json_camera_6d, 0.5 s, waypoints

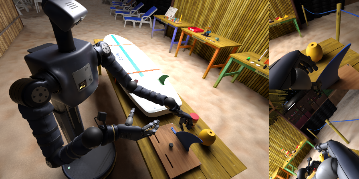R 42 116 560, 52 -43 74, 84 40 -35, 96, tips 15 -12 123, 21 106 124, 4 106 125, -13 107 122, -28 104 102. L 341 261 873, 9 96 27, -98 14 -17, 27, tips 15 -25 124, 21 -65 125, 4 -69 125, -12 -69 122, -28 -68 110. Base. Camera 895, 9 -76 -64
{"right": {"position": [0.042, 0.116, 0.560], "rotation": [0.145, -0.808, -0.571, 0.844, 0.402, -0.354], "gripper": 0.096, "thumb": [0.015, -0.012, 0.123], "index": [0.021, 0.106, 0.124], "middle": [0.004, 0.106, 0.125], "ring": [-0.013, 0.107, 0.122], "little": [-0.028, 0.104, 0.102]}, "left": {"position": [0.341, 0.261, 0.873], "rotation": [0.203, 0.251, -0.947, -0.976, 0.136, -0.173], "gripper": 0.027, "thumb": [0.015, -0.025, 0.124], "index": [0.021, -0.065, 0.125], "middle": [0.004, -0.069, 0.125], "ring": [-0.012, -0.069, 0.122], "little": [-0.028, -0.068, 0.110]}, "base": [0.000, 0.000, 0.000]}

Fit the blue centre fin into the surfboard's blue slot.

{"right": {"position": [0.042, 0.116, 0.560], "rotation": [0.145, -0.808, -0.572, 0.845, 0.402, -0.354], "gripper": 0.096, "thumb": [0.015, -0.012, 0.123], "index": [0.021, 0.106, 0.124], "middle": [0.004, 0.106, 0.125], "ring": [-0.013, 0.107, 0.122], "little": [-0.028, 0.104, 0.102]}, "left": {"position": [0.348, 0.315, 0.884], "rotation": [0.204, 0.252, -0.946, -0.976, 0.134, -0.175], "gripper": 0.013, "thumb": [0.015, -0.033, 0.123], "index": [0.021, -0.061, 0.125], "middle": [0.004, -0.063, 0.125], "ring": [-0.012, -0.064, 0.122], "little": [-0.028, -0.066, 0.109]}, "base": [0.000, 0.000, 0.001]}
